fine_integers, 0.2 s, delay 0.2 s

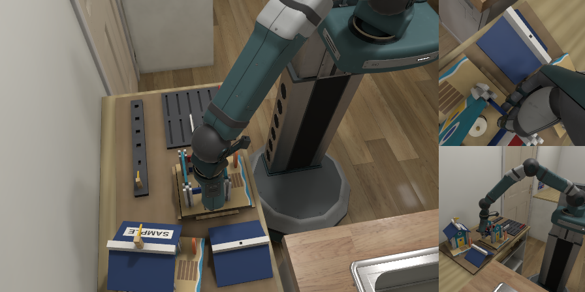R 337 -492 977, -56 -9 -82, 83 -2 -56, 6, tips 15 34 125, 21 55 125, 4 56 125. Base. Camera 716 -543 1741, -54 11 -83, 19 98 1
33678,-49237,97677,-19079,-19194,6795,596,1480,3431,12469,2139,5494,12523,383,5560,12496,0,0,0

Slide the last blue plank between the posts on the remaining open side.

33610,-49234,93758,-19062,-19182,6792,0,1445,3828,12365,2131,5364,12493,388,5485,12484,-4,0,-2
